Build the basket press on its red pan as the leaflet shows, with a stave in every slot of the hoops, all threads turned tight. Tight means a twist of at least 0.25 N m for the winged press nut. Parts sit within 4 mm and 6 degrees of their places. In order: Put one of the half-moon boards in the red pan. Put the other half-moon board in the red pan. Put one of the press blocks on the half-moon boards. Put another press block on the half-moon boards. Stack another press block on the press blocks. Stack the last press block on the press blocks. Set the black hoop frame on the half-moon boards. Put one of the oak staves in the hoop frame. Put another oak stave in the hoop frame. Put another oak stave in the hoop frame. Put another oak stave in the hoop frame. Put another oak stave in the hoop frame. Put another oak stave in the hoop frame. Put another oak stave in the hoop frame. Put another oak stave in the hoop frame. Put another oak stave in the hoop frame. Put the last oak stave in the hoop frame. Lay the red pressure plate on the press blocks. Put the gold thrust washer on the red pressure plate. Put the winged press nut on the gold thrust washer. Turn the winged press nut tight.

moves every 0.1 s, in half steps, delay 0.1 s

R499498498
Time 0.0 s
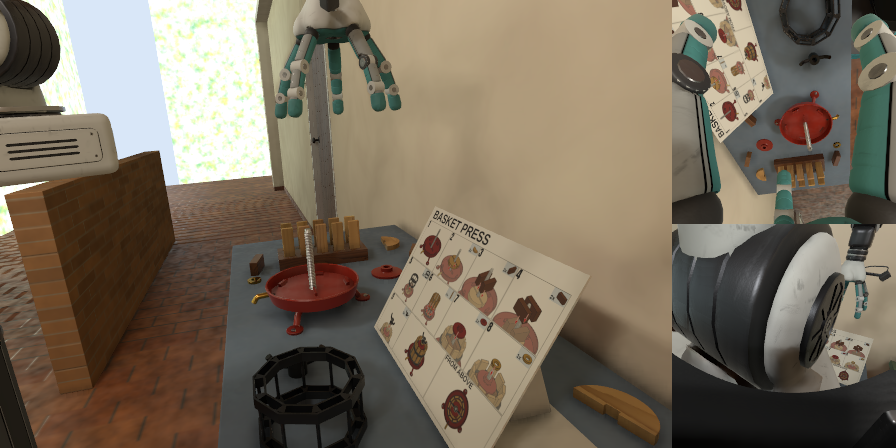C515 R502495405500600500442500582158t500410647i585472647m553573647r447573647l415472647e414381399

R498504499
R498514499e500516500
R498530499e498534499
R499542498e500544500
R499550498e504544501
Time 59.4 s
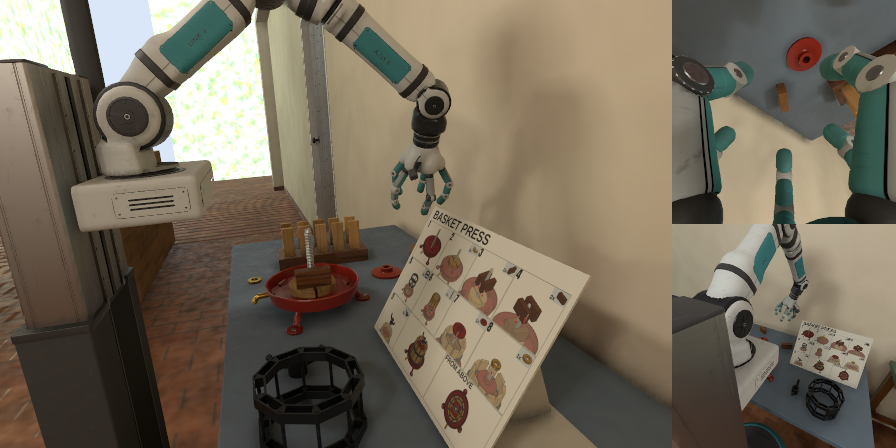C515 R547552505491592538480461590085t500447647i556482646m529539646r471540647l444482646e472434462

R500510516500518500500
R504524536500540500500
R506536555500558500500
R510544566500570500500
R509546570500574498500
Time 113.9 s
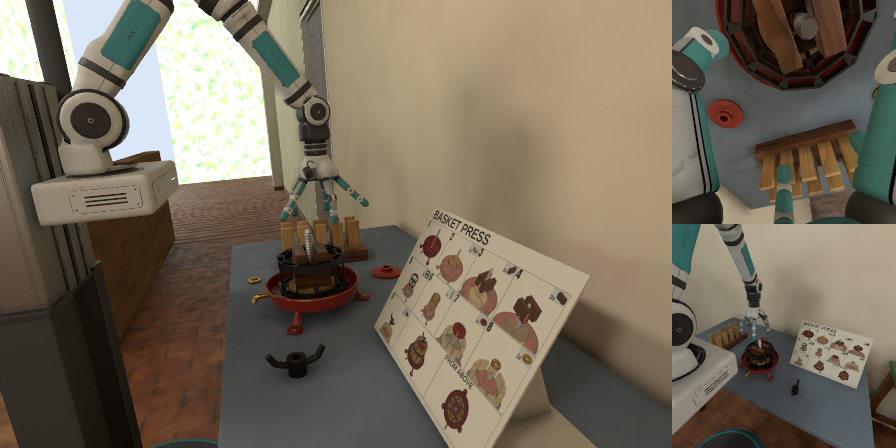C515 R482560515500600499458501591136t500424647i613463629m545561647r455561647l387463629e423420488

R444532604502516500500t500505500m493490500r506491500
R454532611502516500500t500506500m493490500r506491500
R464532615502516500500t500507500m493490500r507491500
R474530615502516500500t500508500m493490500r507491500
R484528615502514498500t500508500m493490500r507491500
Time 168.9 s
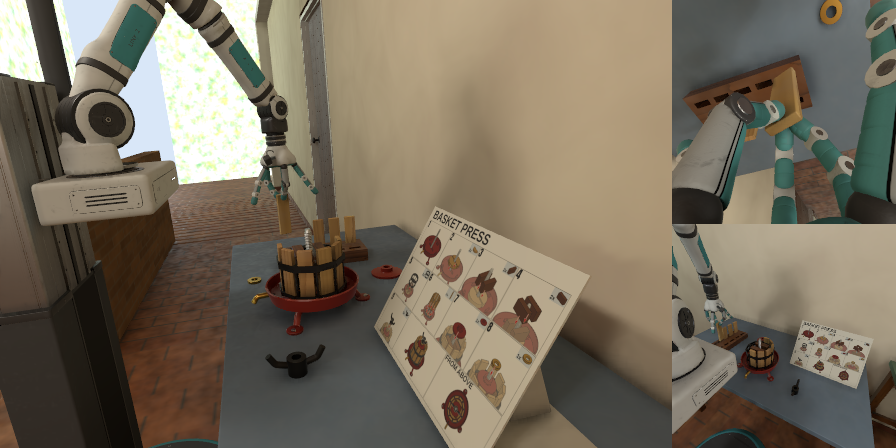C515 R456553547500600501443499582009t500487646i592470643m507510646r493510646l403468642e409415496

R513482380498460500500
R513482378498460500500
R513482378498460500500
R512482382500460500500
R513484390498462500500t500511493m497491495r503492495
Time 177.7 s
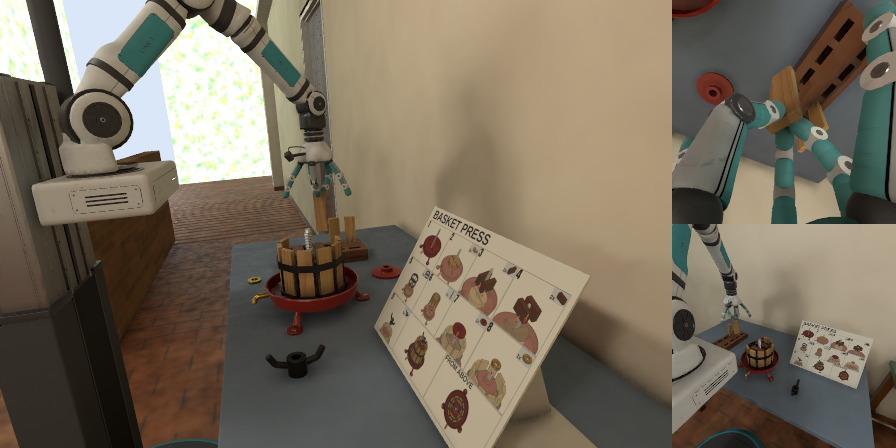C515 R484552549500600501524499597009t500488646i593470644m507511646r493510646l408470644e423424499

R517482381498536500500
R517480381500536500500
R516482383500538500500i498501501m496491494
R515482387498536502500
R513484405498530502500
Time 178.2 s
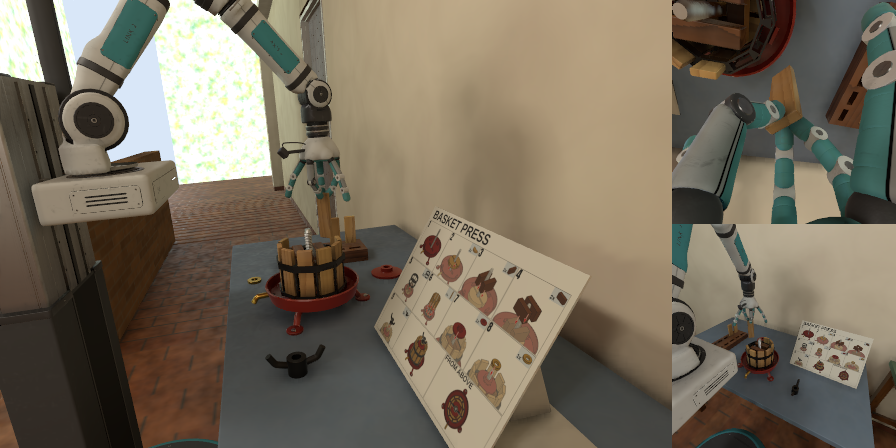C515 R489548517500600501557499582009t500488646i591470644m507510646r493510646l411471645e420417484

R511488427498522500500
R504494456498514500500
R500496482
hold
hold
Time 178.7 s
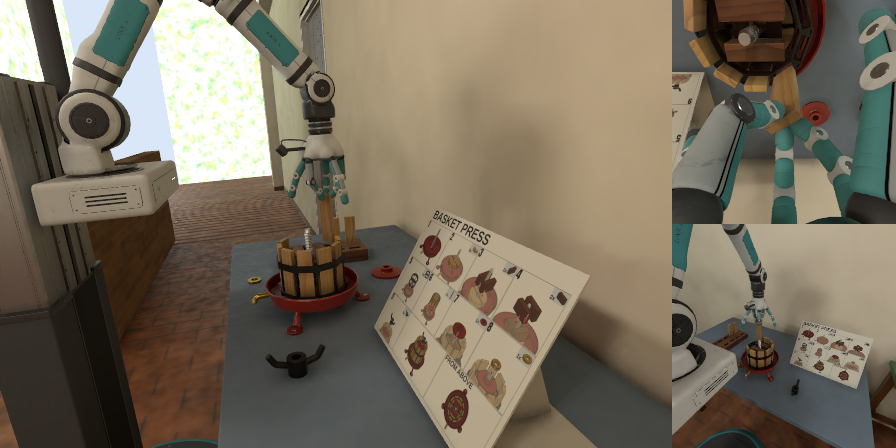C515 R490546506500600500566500575009t500488646i590471645m507510645r493510646l411471645e419415479

R500502500
R502506498498500500500
R502516498
R500526498
R498540498
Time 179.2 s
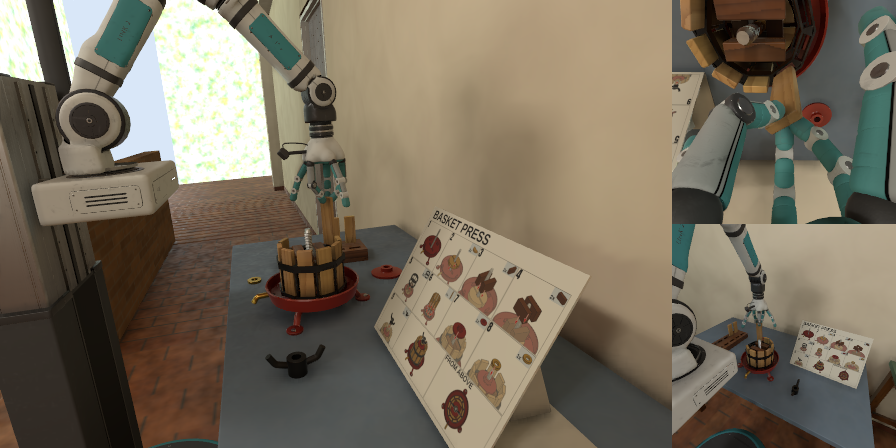C515 R491550506500600499566501575009t500488646i590471645m507510645r493510646l411471645e422417481

R497548497
R497554497
R498558498
R498556498
R498548498i499500500m496491495r504491495
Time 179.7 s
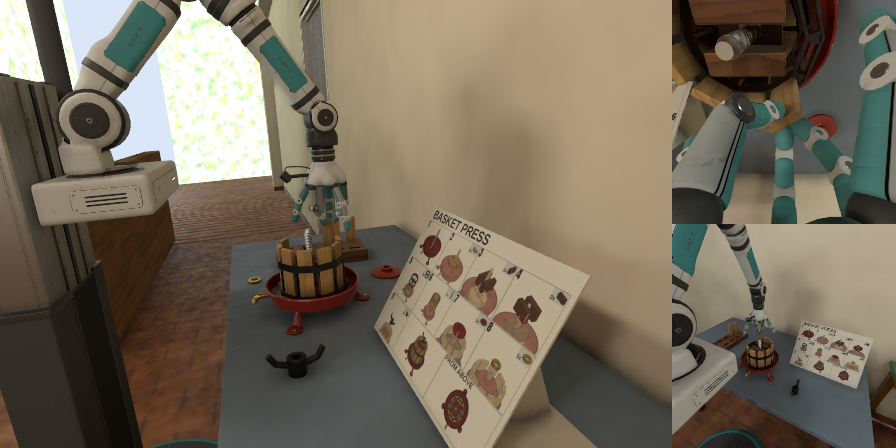C515 R491567506500600499566501575009t500488646i590471645m507510645r493510646l411471645e431424484

R498538498
R498526498
R497512497
hold
R498498498
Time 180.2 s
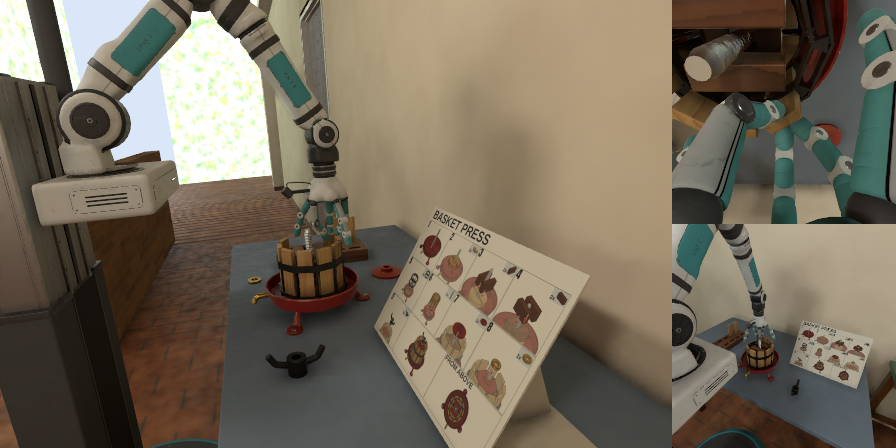C515 R491572506500600499566501575009t500488646i589471645m507510646r493510646l411471645e434427485

hold
Rt500509495m497493496r503493496
Rt500503499m499498499r501497499
R498500498t500499500m500501500r500501500
hold
Rm501501500r499501500
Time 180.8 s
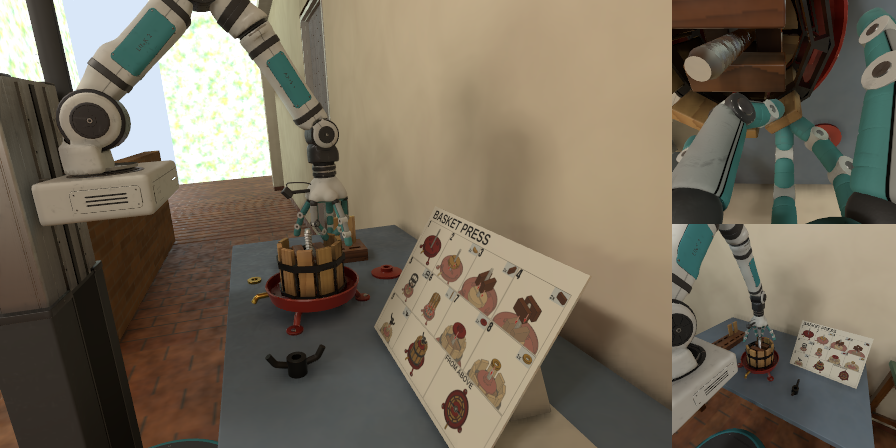C515 R491572506500600499566501575012t500486646i589471645m508512646r493512646l411471645e435427486

Rt500499500
Rt500497500m502502500r498502500
Rt500492500i508497496m505506500r495506500l492498496
Ri515495491m504505500l487496492
R498496498i516495490l483495489
R498476498t500499500i514496490l485495489
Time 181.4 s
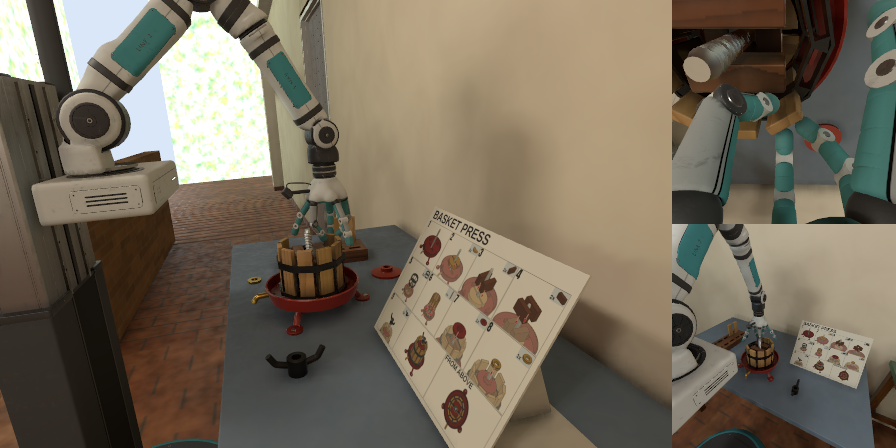C515 R491572506500600499566501575026t500478646i601467638m512517646r488517646l400467639e434427486

R498448498i510497492l489497492
R498422508500496500500i508498494l492498494
R499410520500492500500i505498496
R500444555500482500500l498499498
R500492592500472500500
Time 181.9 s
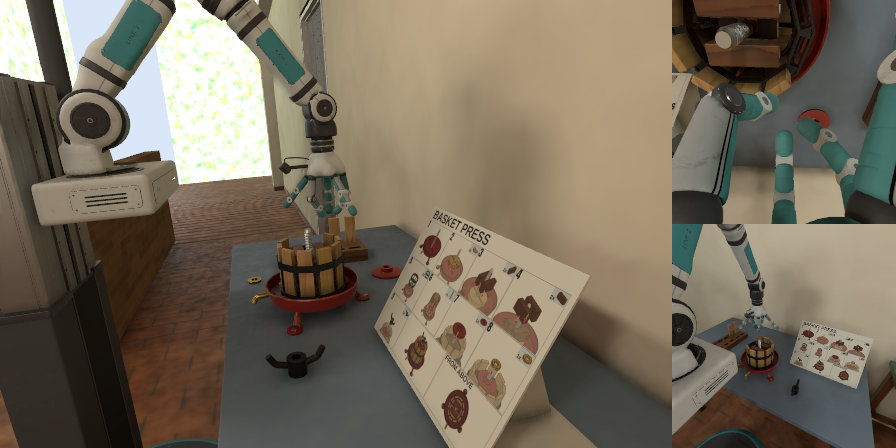C515 R491555515500600499558501582027t500478646i613463629m512517646r487518646l388464630e425420485

R501522611500466500500
R501528613502464500500
R499530613502464500500l498499498
R498530610502464500500
R498530610502464500500
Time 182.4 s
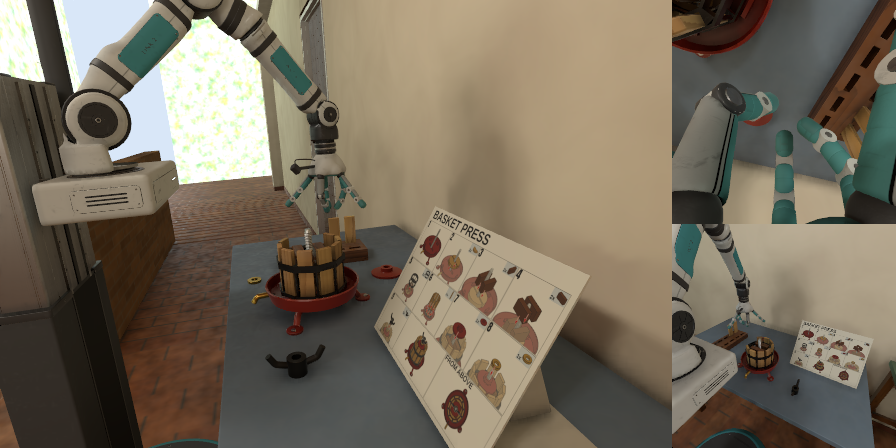C515 R491564547500600499527501596027t500478646i613463629m512517646r487518646l388463629e430431501

R499530611502464500500l499500499
R499530611502466498500
R499528611502466498500
R498528606502466500500
R499528602502466500500
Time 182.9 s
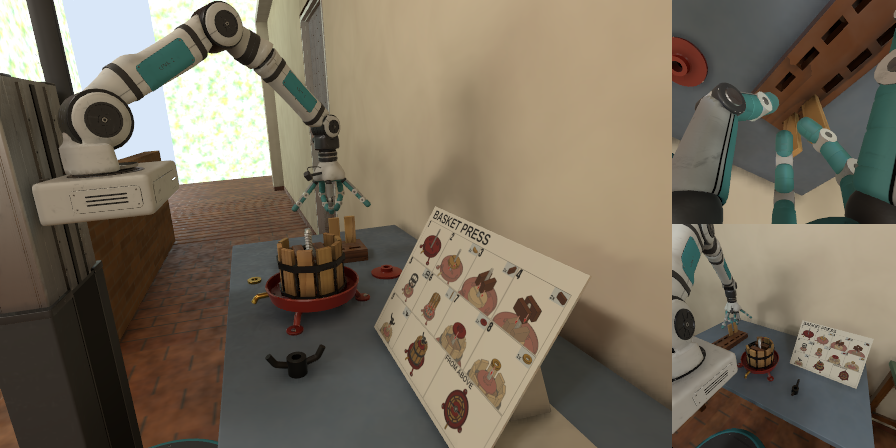C515 R492572578500600499493501600027t500478646i613463629m512517646r487518646l387463629e433448518

R499522584502472498500
R499514559502482498500
R499506531502490498500
R498500508
hold
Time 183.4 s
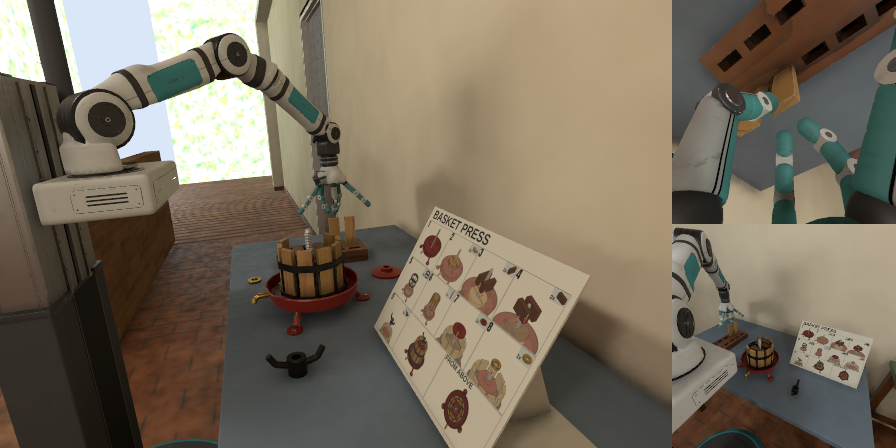C515 R492576590500600500481500598027t500478646i613463629m512517646r487518646l387463629e433459525

hold
R498512498r500499500
R498528498t500504500m498497500r502497500
R498532498t500507500m496494500r504494500
R498528498t500510500m495492500r506492500
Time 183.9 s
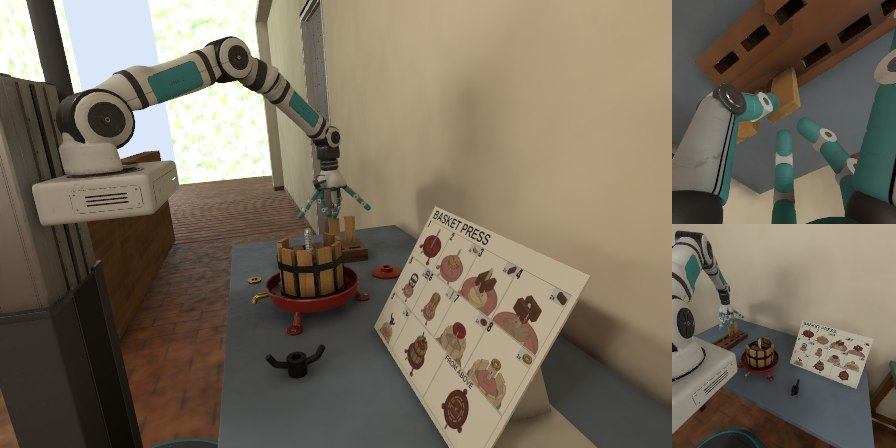C515 R492581590500600500481500598022t500481646i613463629m511516646r489516647l387463629e434462526

R498514498502500500500t500502499m499498499r501498499l501500501
Rt500506497i498501502m497495497r504495497l504501503
R499498496t500510494i495502505m495492495r505492495l506502505
Rt500512494i493503506m494491495r507491495l506502505
R498492498i493502506r505492495l506502505
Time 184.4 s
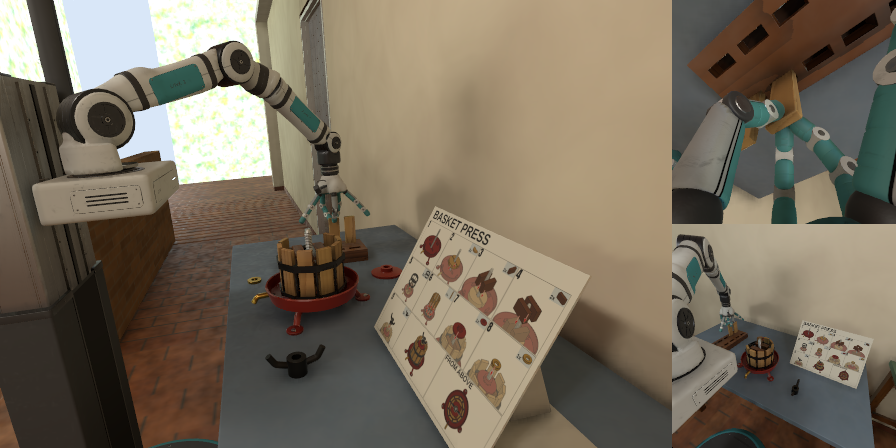C515 R492583590500600500481500598010t500487645i607465634m507511645r493511645l393465634e435463526

R498466498i494502505l506502505
R498436498i494502505l506502505
R498406498l506502504
R496390489l506502504
R488406454500496500500l506502504
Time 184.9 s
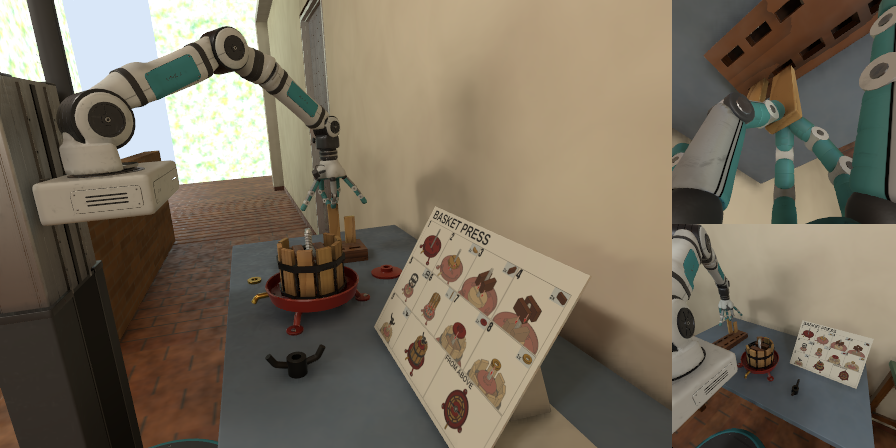C515 R492564589500600501481499598009t500487645i601467639m507510645r493511645l401468640e431451522

R477436413498490502500i499500501l506502504
R469460391500486502500
R467474384500486500500
R468482380498486500500
R468482380498486502500
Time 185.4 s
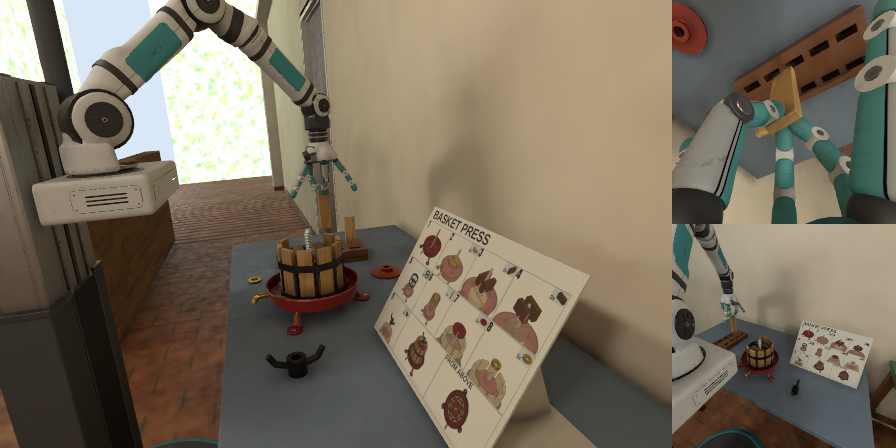C515 R484553561501600501469500595009t500487645i598468641m507510645r493511645l406469644e424428506

R467482382500486502500
R467482382500484500500
R466480379498484500500
R465480381498486502500
R467482384498486502500t500511494r503492496
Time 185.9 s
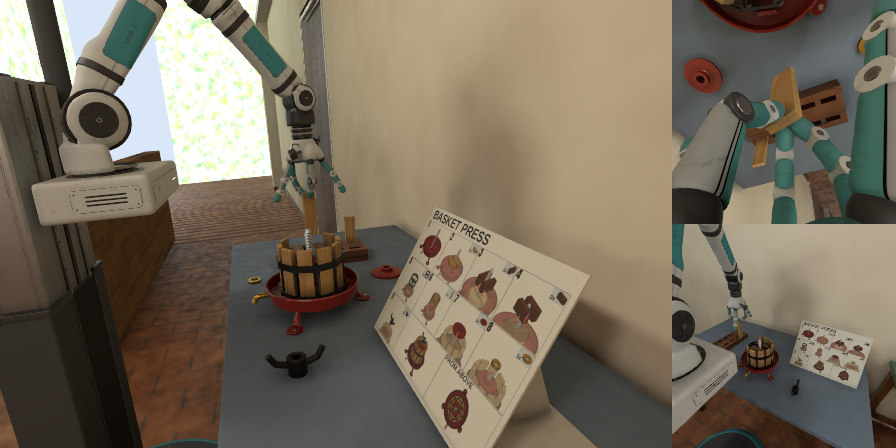C515 R475549529500600501456499590009t500487645i598468641m507510645r493511645l407469644e414415488

R471484391498488500500
R477486413498490500500
R484490437500492502500
R491494467
R496496489
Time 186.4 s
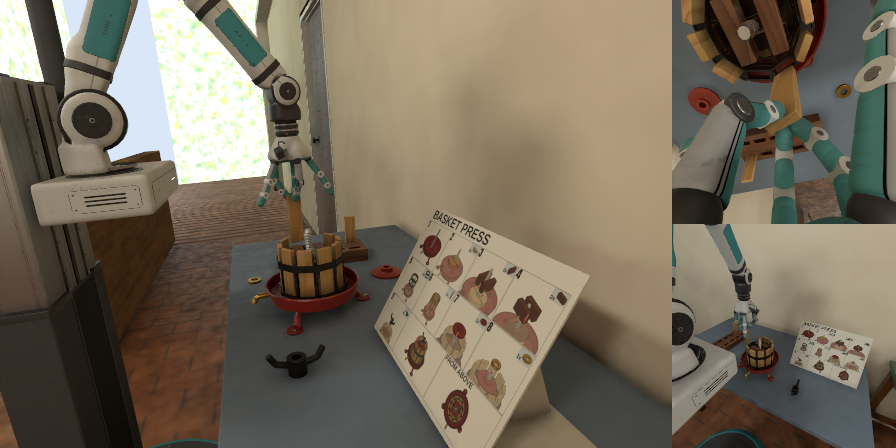C515 R469546508499600501449499586009t500487646i598468641m507511645r493511645l407469644e406409477

R498498498498500500500
hold
hold
R498510498500500498500m497492495
R498522498498498498500
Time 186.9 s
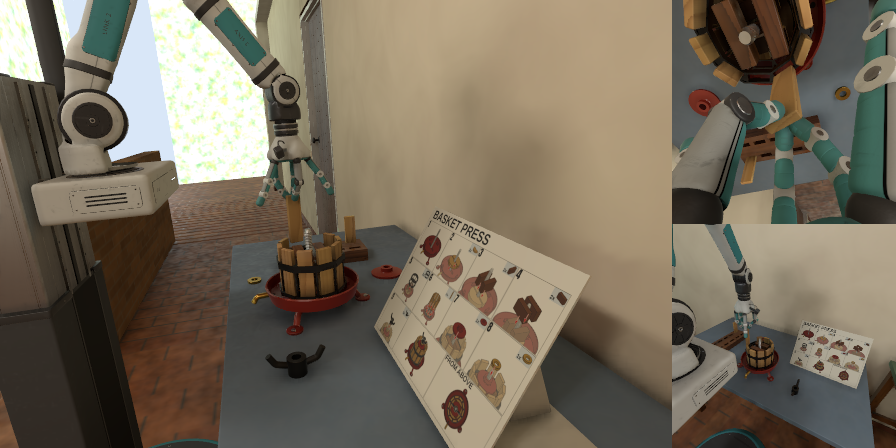C515 R469548508500600500448500586009t500487646i598468641m507510645r493510645l407469644e406410478

R498532498
R498538498500500498500
R499546496
R499548496
R498550498
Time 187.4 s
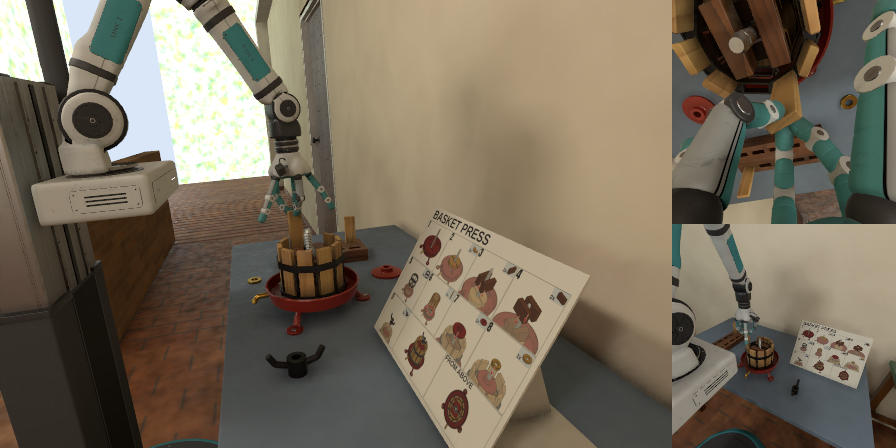C515 R469560508501600500448501586009t500487646i598468641m507510645r493510645l407469644e415414482

R498550498
R498544498
R498538498
R498530498
R497520497
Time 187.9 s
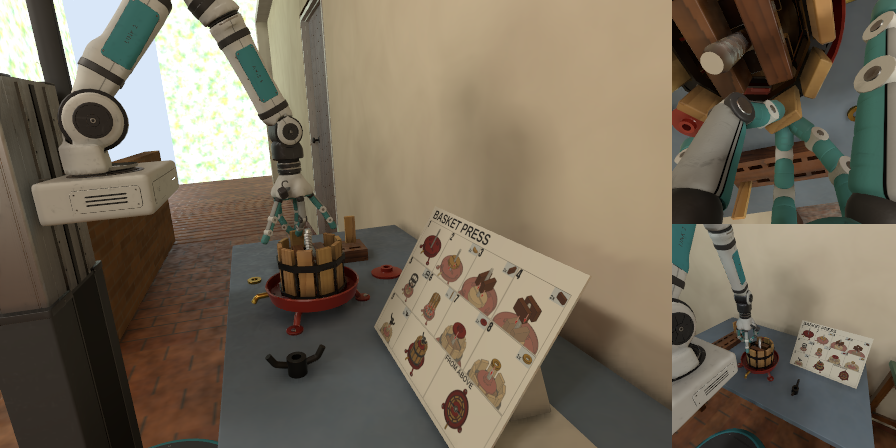C515 R469571508501600500448501586009t500487646i598468641m507510645r493510645l407469644e423419486

R497510497
hold
hold
hold
R500498498t500506497i501500500m499496498r502496498
R500500498t500501500m500499500r500499500
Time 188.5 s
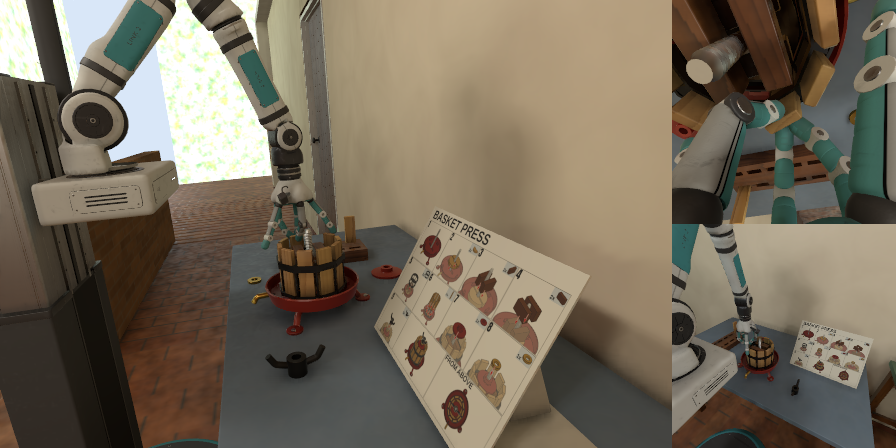C515 R469572508501600500448501586010t500487646i598468641m507511645r493510645l407469644e424420487

Rt500499500m500501500r500501500
Rm500501500r499501500
Rt500499499i499500501m501501499
Rr499501500
Rt500494500i500499500m504504500r496504500l499500499
Rt500493500i507498495m505506501r495505500l490497493
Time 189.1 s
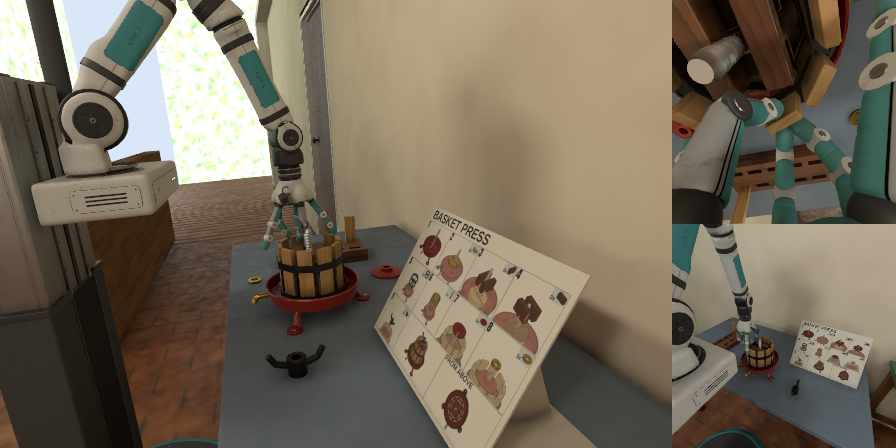C515 R469573508501600500448501586014t500485646i598468641m508512645r492512646l407469644e425420487

R498496498t500494501i510497493r496505501l488496492
R498474498i507498494m502503502l487496491
R498448500i504499496m501501501l489496491
R506436520500502500500i504499497l492497493
R520438548500506500500l494498495
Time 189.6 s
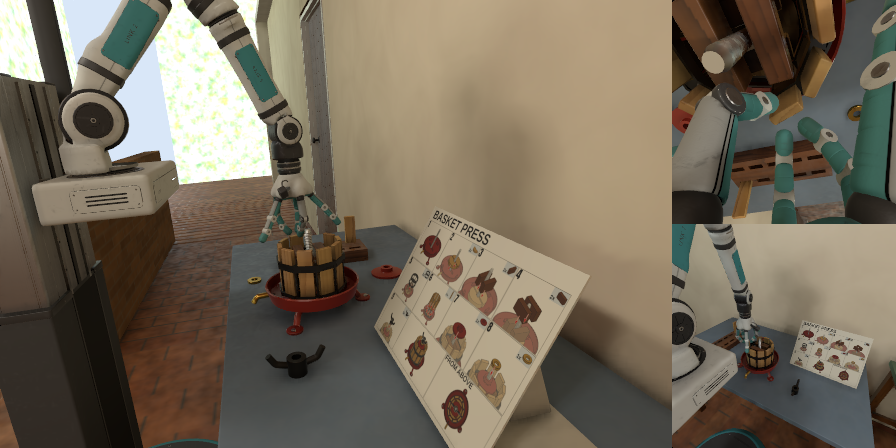C515 R469565509501600500448501586028t500478647i603466637m513518646r488517646l392465633e418416485

R532468577500508502500i506498495
R541502598502512502500
R546520605502514500500i504499497
R546522605500512500500i504499497
R544522606500512500500i504499496
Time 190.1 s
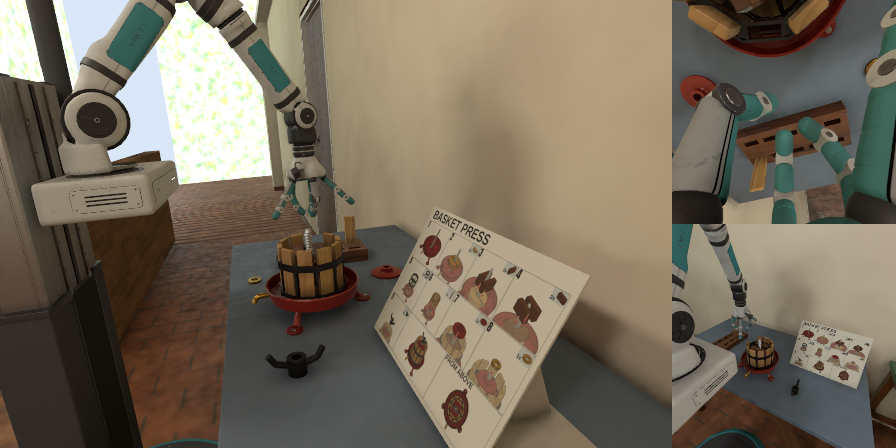C515 R480562533500600499457501591028t500478647i609465633m513518646r488518646l387463629e425425497

R542522606502512498500i503499497
R542522604502512498500i503499497
R544522604502512498500
R544524606502512498500
R544522604502512500500
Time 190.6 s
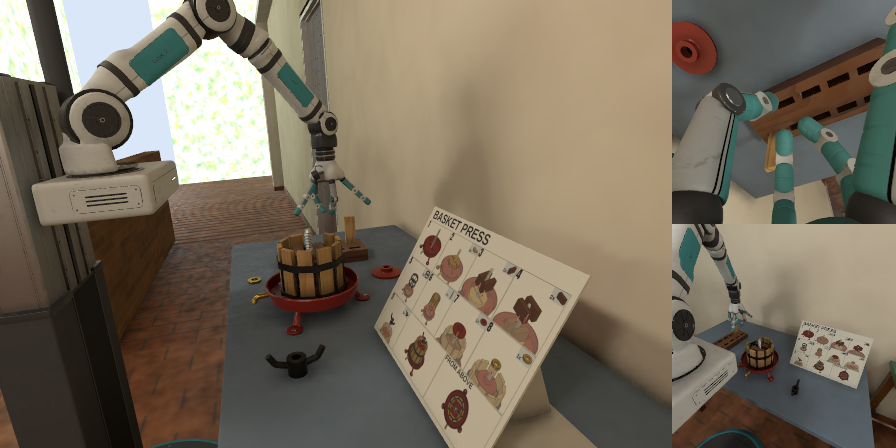C515 R494570566500600499470501595028t500478647i611464631m513518646r488518646l387463629e434444514

R541520600502512500500
R540520593502512498500
R533516579502510498500
R526512559502508498500
R514504536
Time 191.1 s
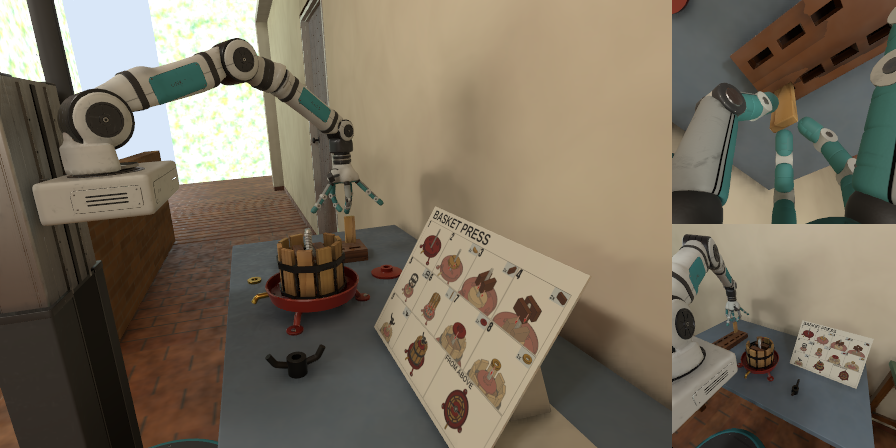C515 R504575589499600499479501598028t500478647i611464631m513518646r488518646l387463629e439469525

hold
hold
R499498496
Ri502499498
R498508498t500504500m498497500r502497500
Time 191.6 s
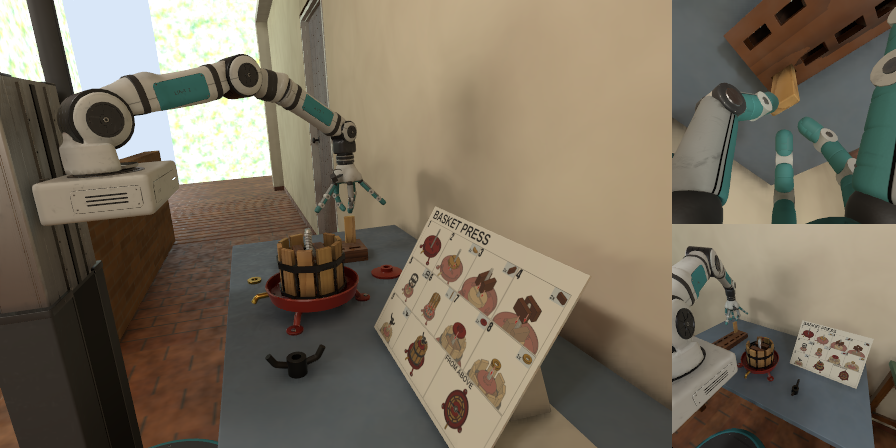C515 R505576592500600500480500598028t500478647i611464631m513518646r488518646l387463629e439471526

R498522498t500507500m496494500r504494500
R498530498t500510500m494492500r506492500
R498530498t500505500m497496500r503496500
R499522496t500505500m497496500r503496500
Rt500504498m499497498r501497498
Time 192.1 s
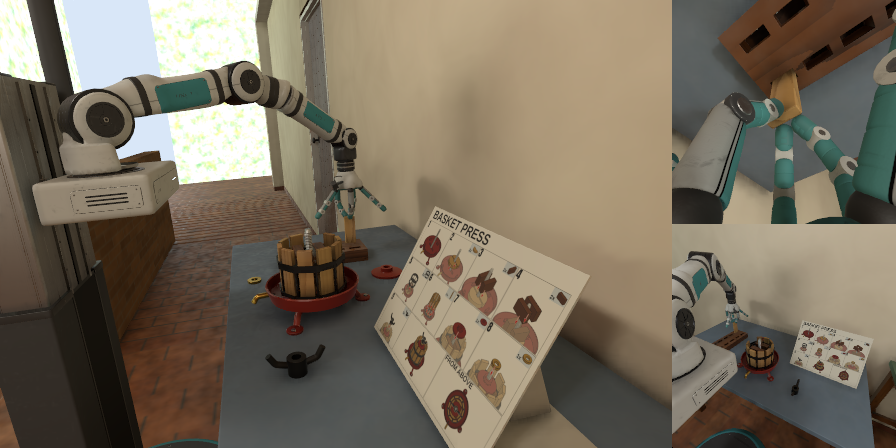C515 R505583592500600500480500598013t500486647i612464630m508512647r492512647l387463629e440476526

Rt500509495i498501502m496494496r504493496l503501502
Rt500513492i494502505m494490493r506490493l506502505
Ri492502507l506502505
Rt500513492i492503507r506490493l506502505
R497496497i495502504r505490494l506502505
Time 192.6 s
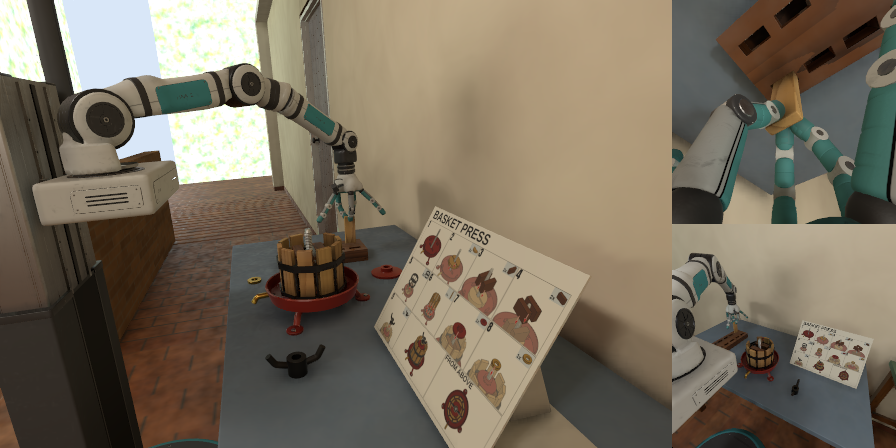C515 R505583592500600500480500598009t500488646i604466637m507511646r493511646l394465635e440476526

Ri496501503l506502505
Ri497501502l506502504
R497496497m495490494l506502504
hold
R498496498i498501501l505502503
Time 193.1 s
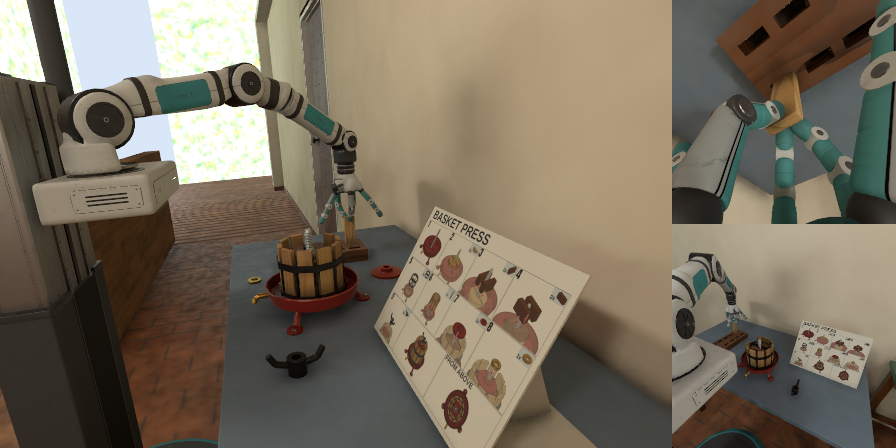C515 R505583592500600500480500598009t500488646i600468640m507511646r493511646l402468640e440475526

R498490498i497501502l505502503
R498464498
R498432498i496501502l503501502
R498402498500502500500
R495392487
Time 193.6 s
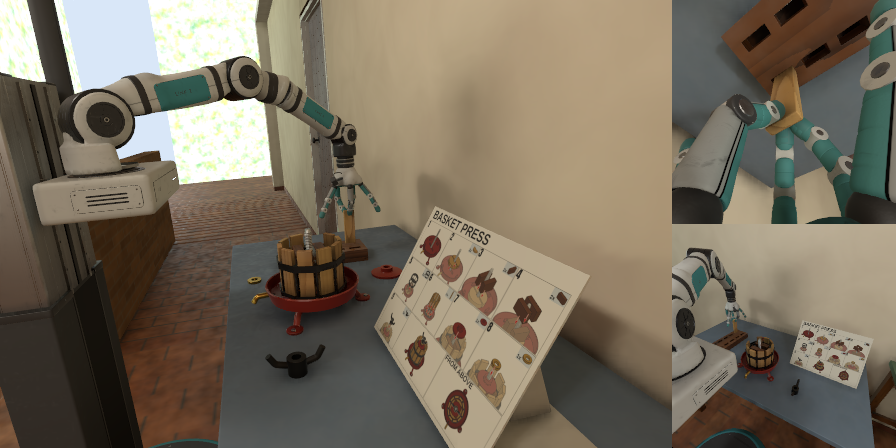C515 R505573592500600500480500598009t500488646i596469642m507511646r493511646l407470644e438467525

R485412456500504500500i497501501
R478442425500508500500
R471462403500510500500i497501502m496490494r504489494l499500499
R466474390500510502500i497501502
R463480383500510502500
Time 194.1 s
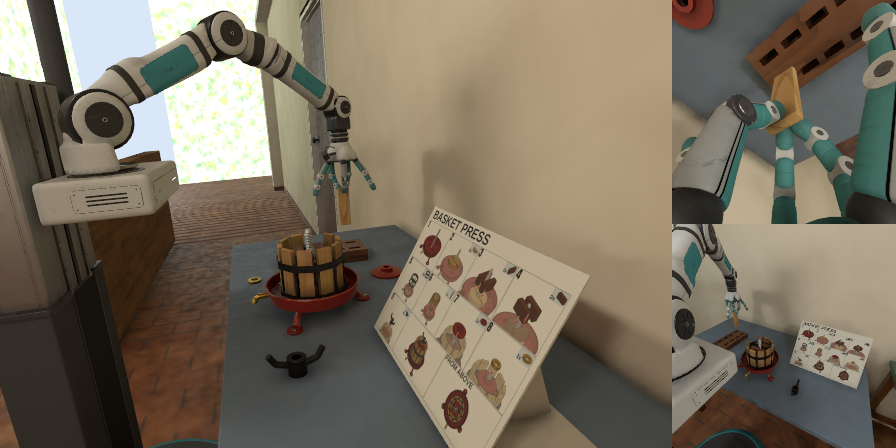C515 R499555572500600500487500599009t500488646i592470644m507511646r493510646l407470644e432440512

R463482381500512500500i499500500l502500500
R463480381500512500500
R463480381498512502500m496490495l503501501
R463482381498512502500i499500500l502501501
R463482383498512502500
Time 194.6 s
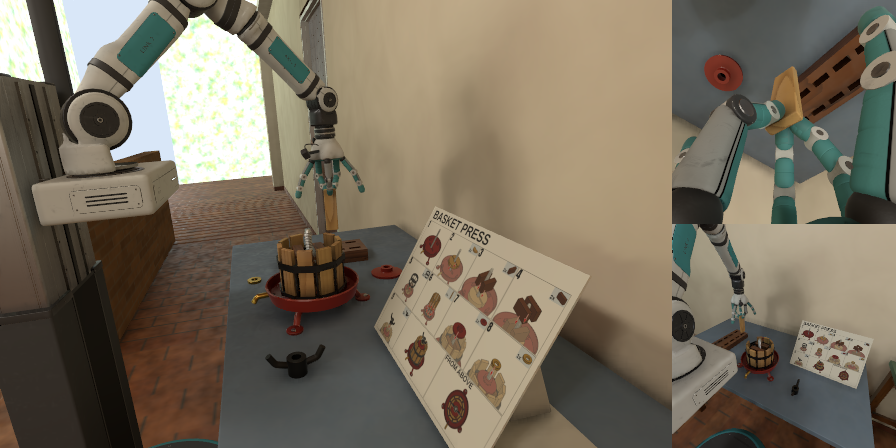C515 R490550542500600501498499600009t500488646i590471645m507511646r493510646l410470644e423422494

R465482383500512502500
R466482386500512500500
R470484405498510500500
R477488429498506502500
R488494460
